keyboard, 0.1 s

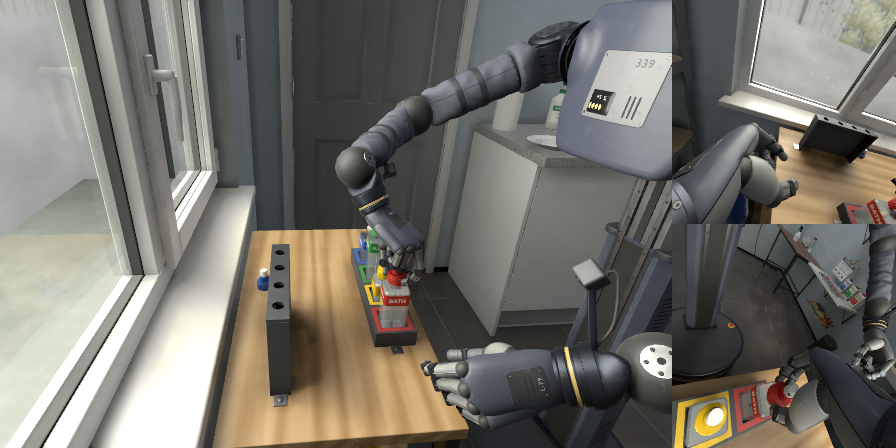R 134 409 628, -1 100 0, 81 1 -59, 27, tips 14 23 124, 24 65 125, 6 66 125, -10 43 56, -22 42 51. L 152 378 375, -36 57 74, 90 0 44, 16, tips 15 -25 124, 15 -69 125, 6 -43 74, -10 -40 66, -22 -39 60. Camera 556, 2 44 90, 100 -3 0

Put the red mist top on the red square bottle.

R> a1 s1 e11 x15 L> x1
